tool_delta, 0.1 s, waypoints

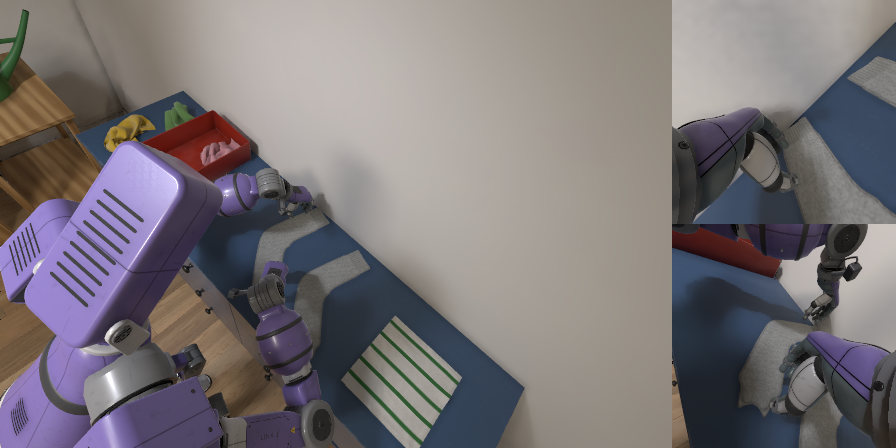R -40 941 372, 0 100 0, 14 0 99, 40, tips 15 20 125, 21 75 125, 4 74 126, -12 75 122. L 26 944 639, -1 100 -1, -84 -1 -55, 40, tips 15 -19 124, 21 -74 125, 4 -75 126, -12 -75 122. Base. Camera 1000, 14 83 53, 99 -16 0

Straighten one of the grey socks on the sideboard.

R507505511500500499499t500500500i500500500m500500499r500500500 L508475508494500498501t500500500i500500500m500500499r500500500 B500500500
